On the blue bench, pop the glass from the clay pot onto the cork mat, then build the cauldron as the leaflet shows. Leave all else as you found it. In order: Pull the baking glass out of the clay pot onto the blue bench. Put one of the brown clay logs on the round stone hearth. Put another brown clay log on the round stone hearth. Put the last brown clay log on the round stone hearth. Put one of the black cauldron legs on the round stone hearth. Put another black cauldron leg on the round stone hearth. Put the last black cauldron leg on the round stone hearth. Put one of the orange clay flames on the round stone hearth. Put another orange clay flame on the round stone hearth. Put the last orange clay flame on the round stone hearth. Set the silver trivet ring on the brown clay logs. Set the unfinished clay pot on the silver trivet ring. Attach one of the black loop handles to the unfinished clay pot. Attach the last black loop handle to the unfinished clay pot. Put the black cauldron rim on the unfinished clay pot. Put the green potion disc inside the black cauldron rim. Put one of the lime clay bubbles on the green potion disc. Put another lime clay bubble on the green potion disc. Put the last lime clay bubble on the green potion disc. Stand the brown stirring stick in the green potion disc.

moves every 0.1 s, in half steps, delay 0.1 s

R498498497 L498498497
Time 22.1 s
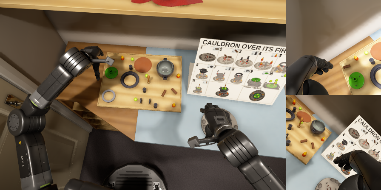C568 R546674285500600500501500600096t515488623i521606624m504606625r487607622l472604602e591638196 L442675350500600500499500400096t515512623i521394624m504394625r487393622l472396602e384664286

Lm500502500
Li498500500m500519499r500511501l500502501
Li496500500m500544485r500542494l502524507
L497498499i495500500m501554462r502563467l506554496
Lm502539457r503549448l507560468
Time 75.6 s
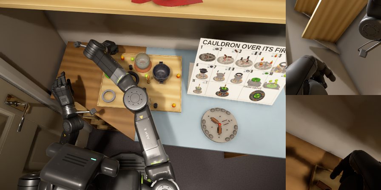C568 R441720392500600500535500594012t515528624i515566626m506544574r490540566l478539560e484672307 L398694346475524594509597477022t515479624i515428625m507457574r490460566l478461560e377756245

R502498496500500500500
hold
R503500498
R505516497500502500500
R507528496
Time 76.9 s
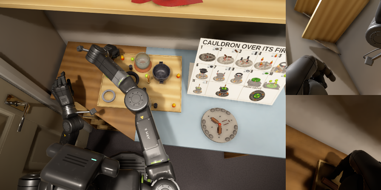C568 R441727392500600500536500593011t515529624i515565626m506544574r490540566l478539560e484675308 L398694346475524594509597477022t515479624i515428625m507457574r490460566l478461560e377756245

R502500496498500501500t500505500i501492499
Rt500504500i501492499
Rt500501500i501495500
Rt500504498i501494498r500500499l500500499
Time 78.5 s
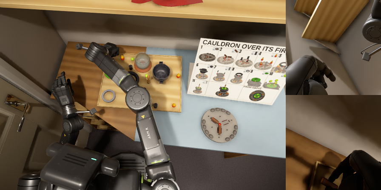C568 R442721391500600499536501593001t515534624i516557626m507544565r490541558l478540553e487672308 L398694346475524594509597477022t515479624i515428625m507457574r490460566l478461560e377756245

R575434454500490500500m500501499r500501499l500501499
R591452445498490501500
R595466441498490501500e634474485
R598478439498488501500r499502499
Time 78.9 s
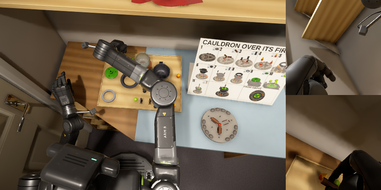C568 R456707382500600500529500596002t515534624i516557626m507545563r490542556l478542551e512664309 L398694346475524594509597477022t515479624i515428625m507457574r490460566l478461560e377756245

R597486437498488501500
R597492437498488501500
R600496438499488498500
R600502438499486498500e609508441
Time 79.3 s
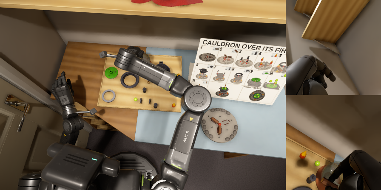C568 R477704369500600500521500598002t515534624i516557626m507545563r489543556l478542551e539662302 L398694346475524594509597477022t515479624i515428625m507457574r490460566l478461560e377756245

R599504436497486499500e606508432
R599506436498486501500e601514423
R599506436498486501500e593518417
R598504439497484499500e588518408
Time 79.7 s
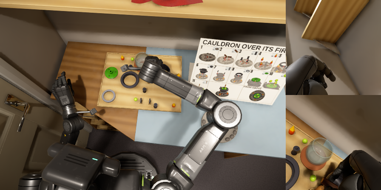C568 R501705354500600500510500600002t515534624i516557626m507545563r489543556l478542551e567665283 L398694346475524594509597477022t515479624i515428625m507457574r490460566l478461560e377756245

R596506438499484498500
R597506437500486500500
R596506438500486500500
R596506438497486499500
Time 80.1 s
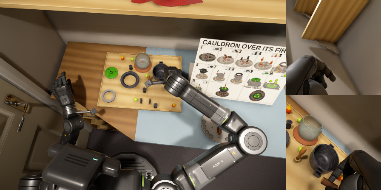C568 R519706342500600500500500600002t515534624i516557626m507545563r489543556l478542551e579669267 L399694346475524594509597477022t515479624i515428625m507457574r490460566l478461560e377756246

R596506438497486499500
R597506437500486500500
R594506439500486500500
R594508439500488500500
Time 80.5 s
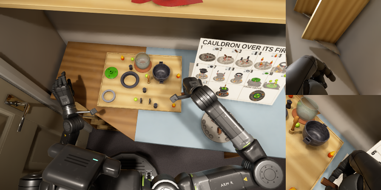C568 R543709328500600500488500599002t515534624i516557626m507545563r489543556l478542551e589676236 L399694346475524594509597477022t515479624i515428625m507457574r490460566l478461560e377756246

R594510439500488500500
R597514440499488498500
R595514441499488498500e493524416
R595518441500488500500e488526426
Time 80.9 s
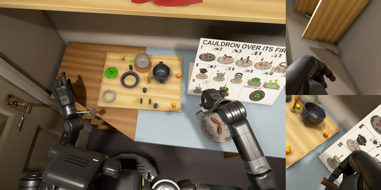C568 R563711314500600500480500598002t515534624i516557626m507545563r489543556l478542551e588681216 L399694346475524594509597477022t515479624i515428625m507457574r490460566l478461560e377756246

R589524442500490500500e485524435
R579530450497492499500
R563532461499494498500
R542534473499494498500
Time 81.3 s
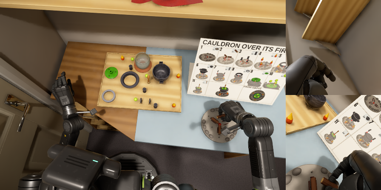C568 R580716304500600500474500596002t515534624i516557626m507545563r489543556l478542551e585684206 L399694346475524594509597478022t515479624i515428625m507457574r490460566l478461560e377756245

R522528485
R506516494
R500504500
hold
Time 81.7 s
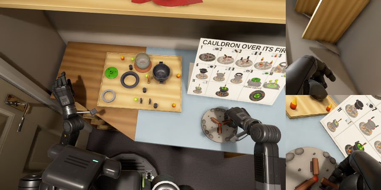C568 R586722300500600500471500596002t515534624i516557626m507545563r489543556l478542551e584685202 L399694346475524594509597477022t515479624i515428625m507457574r490460566l478461560e377756245

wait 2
R495500503500498500500
R495502503
R497506502
R498508501
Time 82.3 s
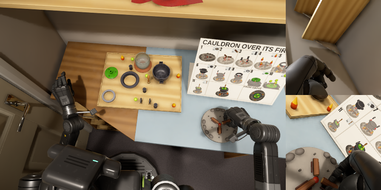C568 R585723300500600500470500595002t515534624i516557626m507545563r489543556l478542551e584685203 L399694346475524594509597477022t515479624i515428625m507457574r490460566l478461560e377756245

R498508501
R498504501
R498502501
R498502501t501506498i501494498
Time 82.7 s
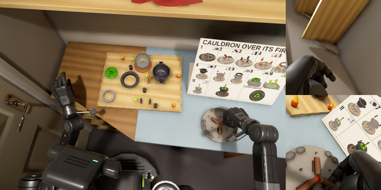C568 R585725300500600500470500595002t515534624i516557626m507545563r489543556l478542551e584685202 L399694346475524594509597477022t515479624i515428625m507457574r490460566l478461560e377756245

Rt500499500i500499500
Ri500501500
Rt500499500i500502500
Rt500499500i500502500
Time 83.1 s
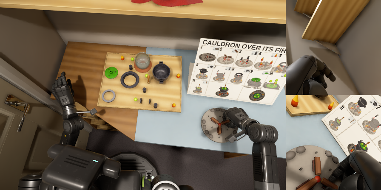C568 R585725300500600500470500595004t515532624i516558626m507545563r489543556l478542551e584685202 L399694346475524594509597477022t515479624i515428625m507457574r490460566l478461560e377756245

Rt500498500i499503500
Rt500493500i499508500m500498503r500498504l501498502
Rt500495500m500499503r500499503l500499503
Rm500499507r500498507l501498506
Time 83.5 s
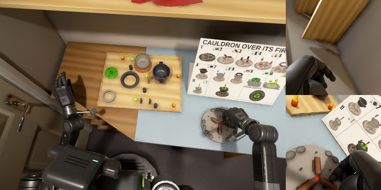C568 R586725300500600500470500595009t515530624i515562626m507545564r490543557l478541551e584685202 L399694346475524594509597477022t515479624i515428625m507457574r490460566l478461560e377756245

Rm500500505r500500504l500500504
Rr500500504l500500502
Rm500500502r500500502l500500502
Rm500500502r500500502
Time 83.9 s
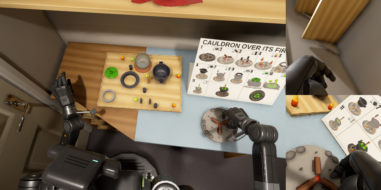C568 R585725300500600500470500595014t515526624i515568626m507544570r490541563l478540557e584685202 L399694346475524594509597477022t515479624i515428625m507457574r490460566l478461560e377756245

Rm500500502
Rm499500502r500499501l501500501
Rm499500502
Rm500500502r500499501
R498488501l500499501
R497470499
R478460506501500502500
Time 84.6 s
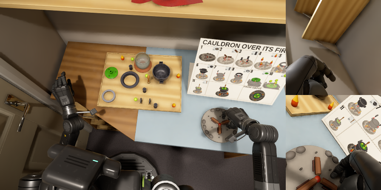C568 R586724300500600500470500595014t515526624i515568626m507543574r490540566l478539559e584684203 L399694346475524594509597477022t515479624i515428625m507457574r490460566l478461560e377756245

R443468517499498503500
R413478525497498506500t500499500i500501499e509496527
R397482529497496506500e510496538
R389484532496496509500i500501500e512492544
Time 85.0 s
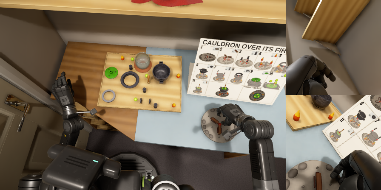C568 R572718304497600499469500595015t515526624i515568625m507543574r490540566l478539560e586683208 L399694346475524594509597477022t515479624i515428625m507457574r490460566l478461560e377756245

R389486532497496511500
R389488532497496511500
R388486530497496511500
R390488529495496512500
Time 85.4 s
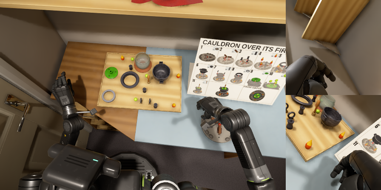C568 R552715310491600497467500594016t515525624i515569626m507543574r490540566l478539560e588681217 L399694346475524594509597477022t515479624i515428625m507457574r490460566l478461560e377756246

R389488532495496512500
R389492532497498511500
R386494531499498510500
R395496526498496508500
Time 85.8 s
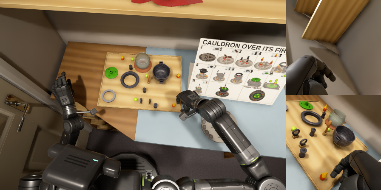C568 R525713318482598493464500593016t515525624i515569626m507543574r490540566l478539560e588676239 L399694346475524594509597477022t515479624i515428625m507457574r490460566l478461560e377756246

R405502523498496508500e484480581
R427508517
R450512510500500504500
R471514503
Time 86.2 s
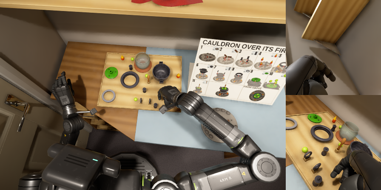C568 R507714322478597491462500593016t515525624i515569626m507543574r490540566l478539560e585673252 L399694346475524594509597477022t515479624i515428625m507457574r490460566l478461560e377756245

hold
hold
hold
hold
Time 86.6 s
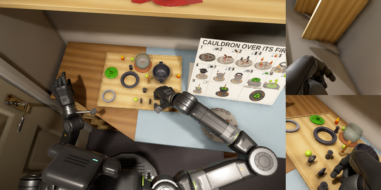C568 R505716323477597491462500593016t515525624i515569626m507543574r490540566l478539560e585674253 L399694346475524594509597477022t515479624i515428625m507457574r490460566l478461560e377756245

hold
R498498497
hold
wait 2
R495512499
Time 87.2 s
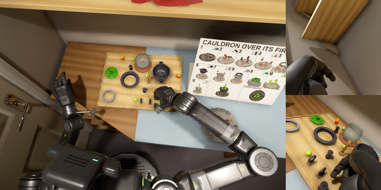C568 R505716322477597491462500593016t515525624i515569626m507543574r490540566l478539560e585674253 L399694346475524594509597477022t515479624i515428625m507457574r490460566l478461560e377756245

R491528496499500498500
R491532496
R493528495
R494520497
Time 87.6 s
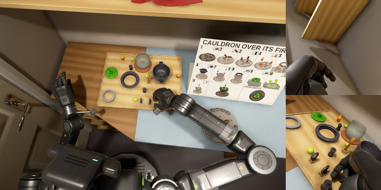C568 R504722322478597490462501593016t515525624i515569626m507543574r490540566l478539560e585675254 L399694346475524594509597477022t515479624i515428625m507457574r490460566l478461560e377756245

R494514497
hold
hold
R500498500
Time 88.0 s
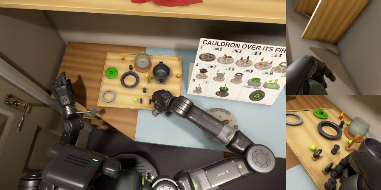C568 R503724321478597490462501593016t515525624i515569626m507543574r490540566l478539560e585676255 L399694346475524594509597477022t515479624i515428625m507457574r490460566l478461560e377756245

Rt500505500i500495500
hold
Ri500494500
Rt500504500i500494500
Ri500494500
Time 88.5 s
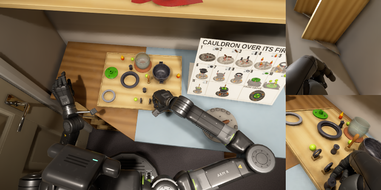C568 R503724322478597490462500593008t515530624i515563626m507543574r490540566l478539560e585676254 L399694346475524594509597477022t515479624i515428625m507457574r490460566l478461560e377756245

Rt500504500i501494500
Rt500502500
Rt500505499i501494498m500500499l501500499
Rt501510497i502489496m500500497r500500497l501501498
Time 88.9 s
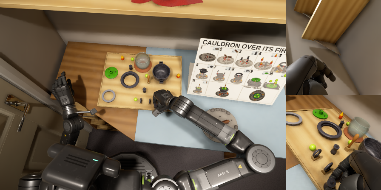C568 R503724322478597491462500593004t515532625i516559626m507543574r490540566l478539560e585676254 L399694346475524594509597477022t515479624i515428625m507457574r490460566l478461560e377756245

Rt501515495i502486494l501500497
Rm500500497r500500497l501500497
Rt501515495i502486495m500500497r500500497l501500498
Rt502515495m500500497r500500497l501500498
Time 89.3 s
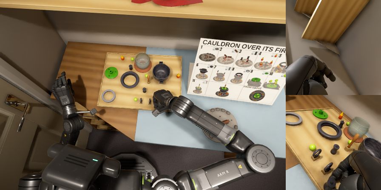C568 R503724322478597491462500593002t515533624i516558625m507544571r490540562l479539556e585676254 L399694346475524594509597477022t515479624i515428625m507457574r490460566l478461560e377756245

Rm500500497r500500497l500500498
hold
R497494499t502514496i503484495m500500497r500501497l500500498
R499484498
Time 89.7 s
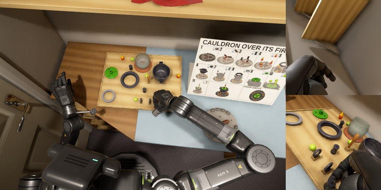C568 R503724322478597490462500593002t515534624i516558626m507544567r490540559l479539554e585676254 L399694346475524594509597477022t515479624i515428625m507457574r490460566l478461560e377756245

R518476492m500500497r500501498l500501498
R553478479
R582486466
R598490457m500501498r500501499l500501499
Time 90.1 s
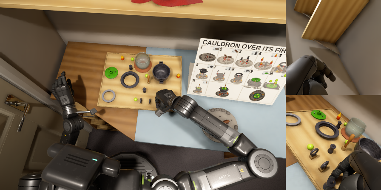C568 R508721320478597491462500593002t515533624i517557626m507544564r490541557l478540552e586676249 L398694346475524594509597477022t515479624i515428625m507457574r490460566l478461560e377756245

R604492456
R605492458
R605494458t502515495i502485494r500502499l500501500e498518404
R605496458e492522414
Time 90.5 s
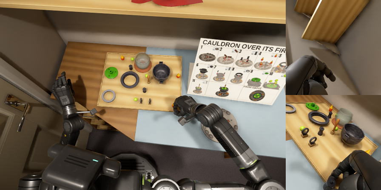C568 R533719310478597491463500593003t515533624i517557626m507545563r490542556l478541551e588679220 L399694346475524594509597477022t515479624i515428625m507457574r490460566l478461560e377756245

R605496458
R603496459
R599498459
R588500465
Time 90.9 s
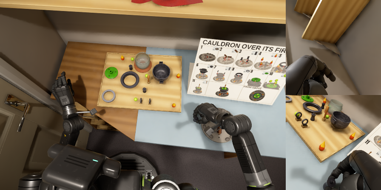C568 R555719300477597491463500593003t515533624i517557626m507545562r490543556l478542551e585683206 L399694346475524594509597477022t515479624i515428625m507457574r490460566l478461560e377756245

R570502473e492512474
R549504481
R526504489
R510502497
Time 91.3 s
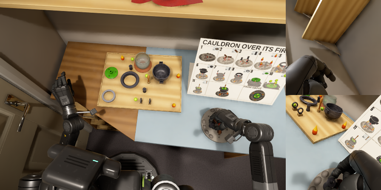C568 R568720295477597491462500593003t515533624i517557626m507545562r490543556l478542551e584684202 L399694346475524594509597478022t515479624i515428625m507457574r490460566l478461560e377756245

hold
hold
hold
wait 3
R497500502t503515495i501486494
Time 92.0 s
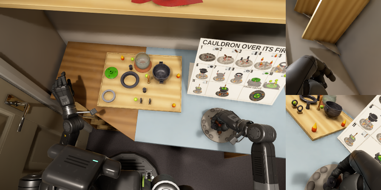C568 R570720295478597491462500593003t515533624i517557626m507545562r490543556l478542551e584684202 L399694346475524594509597477022t515479624i515428625m507457574r490460566l478461560e377756245

hold
R498498501
hold
hold
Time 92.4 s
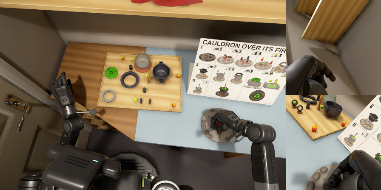C568 R570720295478597491462500593003t517533624i516558625m507545562r490543556l478542551e584684202 L399694346475524594509597477022t515479624i515428625m507457574r490460566l478461560e377756245

R500502500504500502500
R502504499507500505500
R502506499
R498506501
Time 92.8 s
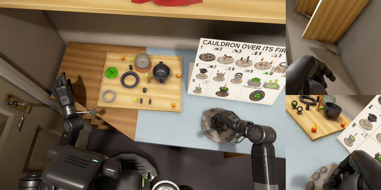C568 R570721295476597493462497593003t517533624i516558625m507545562r490543556l478542551e584685201 L399694346475524594509597477022t515479624i515428625m507457574r490460566l478461560e377756245

R498506501t500514495
R498506501
R498506501
R498504501t500511497i502489497
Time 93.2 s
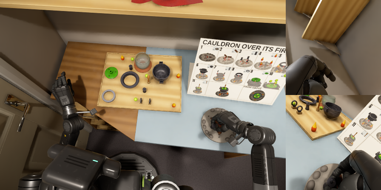C568 R570723295476597494462496593003t517533624i516558625m507545562r490543556l478542551e584685201 L399694346475524594509597477022t515479624i515428625m507457574r490460566l478461560e377756245

Rt500504499i500496499
Rt500499500i500501500
Rt500499500
Rt501498500i500501500
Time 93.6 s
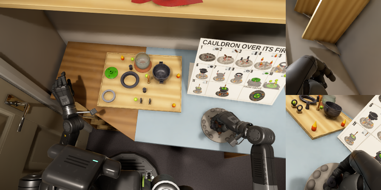C568 R570723295476597494462496593005t516532624i516559626m507545562r490543556l478542551e584685201 L399694346475524594509597477022t515479624i515428625m507457574r490460566l478461560e377756245

Rt501498500i500502500
Rt500494500i499507500m500500502r500499501l500499501
Rt499493500i499509499r500499502l500500503
Rt498496500m500499507r500498506l500499504
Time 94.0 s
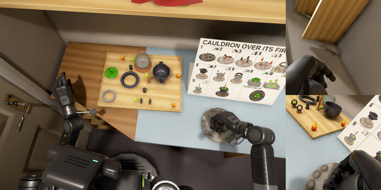C568 R570723295476597494462496593009t517529624i516562626m507545563r490543556l478542551e584685201 L399694346475524594509597477022t515479624i515428625m507457574r490460566l478461560e377756245

Ri500503500m500499504r500499504l501497504
Rm499499507r500499506l501498504
Rm499500505r500499505l501499504
Rm500500505l501500502
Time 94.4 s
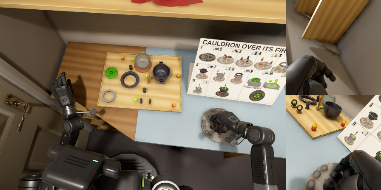C568 R570723295476597494462496593016t515525624i515569626m507543569r490541562l478539556e584685201 L399694346475524594509597477022t515479624i515428625m507457574r490460566l478461560e377756245

Rl500500502
Rl500500501
R498496501
R501486502
R504476502
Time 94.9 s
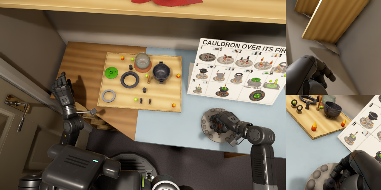C568 R570723295476597494462496593016t515525624i515569626m507543574r490540566l479539559e584685201 L399694346475524594509597477022t515479624i515428625m507457574r490460566l478461560e377756245

R505470501
R500468504500498500500
R473468520502490499500
R443470537502482496500
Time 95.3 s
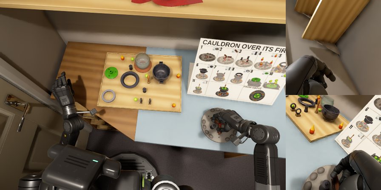C568 R571717296476597494461496592016t515525624i515569626m507543574r490540566l479539559e585684204 L399694346475524594509597478022t515479624i515428625m507457574r490460566l478461560e377756245

R418478550504472495500
R406486554506466494500
R404494553506464494500
R407496551506464494500
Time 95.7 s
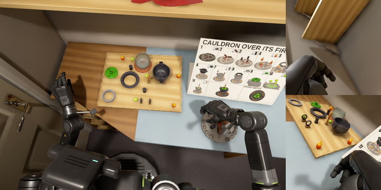C568 R556713305480598492445495583016t515525624i515569626m507543574r490540566l479539559e588681214 L399694346475524594509597477022t515479624i515428625m507457574r490460566l478461560e377756245

R410498548507462496500
R413498546507462496500
R415498545509462495500
R418498543508464493500
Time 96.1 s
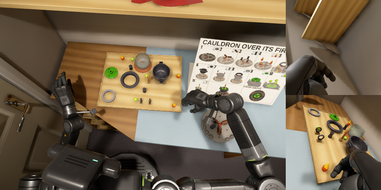C568 R538713315486599492424495565016t515525624i515569626m507543574r490540566l479539559e589677234 L399694346475524594509597477022t515479624i515428625m507457574r490460566l478461560e377756245

R417500544508462493500e482478593
R417500544506462494500
R415498545507464496500
R410502545507464496500
